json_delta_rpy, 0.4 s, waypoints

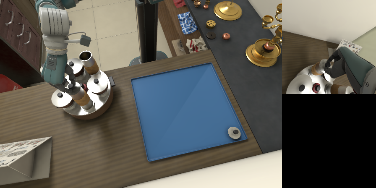R 456 -528 280, 2 1 -100, 75 -66 1, 6, tips 15 30 124, 16 59 125, 7 45 63, -10 43 56, -22 42 51. Base. Camera 825 -373 811, -41 12 -90, 37 93 -5

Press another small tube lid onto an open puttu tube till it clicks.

{"arm": {"position": {"x": -0.8, "y": 1.1, "z": -8.3}, "rotation": {"roll": -0.1, "pitch": 0.9, "yaw": 0.0}, "grip": 0.00, "thumb": {"thumb_x": 4.0, "thumb_y": 26.8, "thumb_z": -10.4}, "index": {"index_x": 5.0, "index_y": -25.4, "index_z": -11.9}, "middle": {"middle_x": 0.0, "middle_y": 0.0, "middle_z": -0.1}, "ring": {"ring_x": -0.4, "ring_y": -0.4, "ring_z": -0.5}, "little": {"little_x": 0.7, "little_y": -0.7, "little_z": 0.2}}, "base": {"forward": 0.0, "left": 0.1, "turn_left": 0.0}}
